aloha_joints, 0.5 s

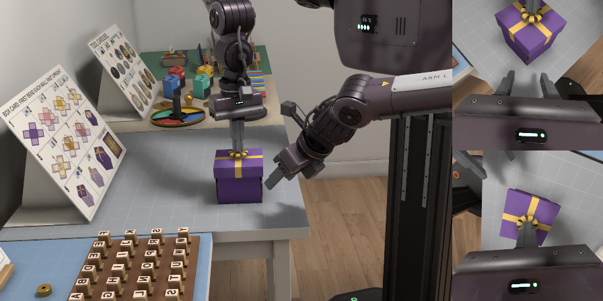R joints 115 51 -128 127 -67 2 96, 368 -211 122, 0 -1 -100, 91 -41 0, 0. L joints 70 34 -98 111 -37 -6 63, 370 -85 77, -2 -67 -74, -100 3 0, 50. Torso joints 743. Base. Camera 1161 620 568, -63 -69 -37, -72 69 -6
[1.217, 0.599, -1.711, 1.929, -0.644, -0.108, 1.095, 0.46, 2.010, 0.892, -2.226, 2.224, -1.174, 0.029, 1.668, 0.00, 0.743, 0.000, 0.000, 0.000]

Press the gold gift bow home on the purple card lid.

[1.218, 0.594, -1.709, 1.918, -0.647, -0.100, 1.095, 0.46, 1.943, 0.888, -2.213, 2.190, -1.162, -0.008, 1.645, 0.00, 0.742, 0.000, 0.000, 0.000]
